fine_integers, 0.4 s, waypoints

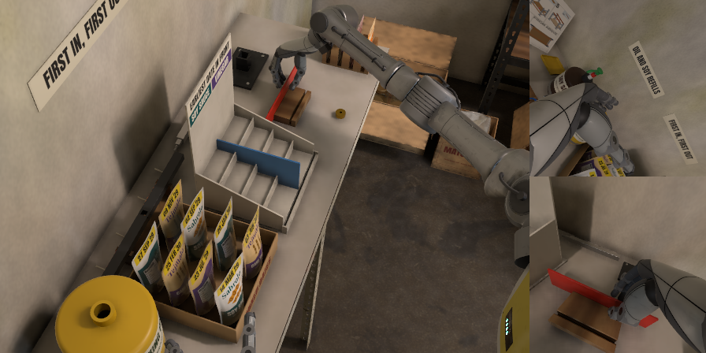R 601 -787 52, 7 28 -96, 97 -25 0, 18, tips 16 34 134, 25 68 136, 6 68 135, -11 68 131. L 620 92 383, 43 -90 2, -88 -42 24, 104, tips 9 10 133, 25 -112 135, 7 -113 135, -11 -113 131. Base. Camera 489 481 1294, 8 -60 -79, -99 -14 0
60141,-78715,5217,-23241,-18075,-3446,1803,1577,3371,13424,2476,6795,13572,634,6792,13525,-1141,6845,13138,62003,9155,38322,15654,-7339,13681,10370,877,987,13311,2492,-11248,13484,651,-11252,13532,-1136,-11324,13128,0,0,0

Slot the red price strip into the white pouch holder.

60189,-78667,5302,-23260,-18080,-3488,0,1777,4671,13324,2379,5543,13177,635,5898,13295,-1141,6295,13188,61988,9121,38335,15642,-7337,13692,10370,877,987,13310,2493,-11248,13484,651,-11252,13532,-1136,-11324,13128,0,0,0
